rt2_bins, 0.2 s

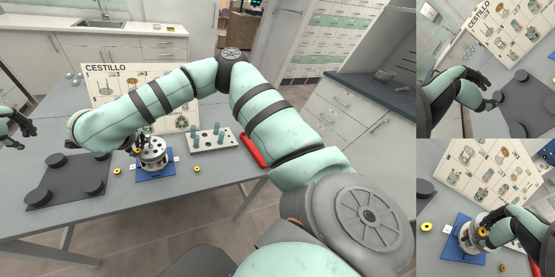R 494 -79 117, 0 0 -100, 75 -66 0, 22, tips 13 22 104, 20 56 106, 6 57 105. L 587 134 202, 0 0 -100, -94 34 0, 29, tips 12 -19 104, 20 -61 105, 5 -61 105. Base. Camera 142 -52 495, 52 -47 -71, -60 -79 9

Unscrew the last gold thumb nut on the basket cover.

0 128 128 128 128 128 128 215 128 132 128 128 124 128 128 124 128 128 128 128 128 128 128 161 128 128 128 128 128 128 128 128 128 128 128 128
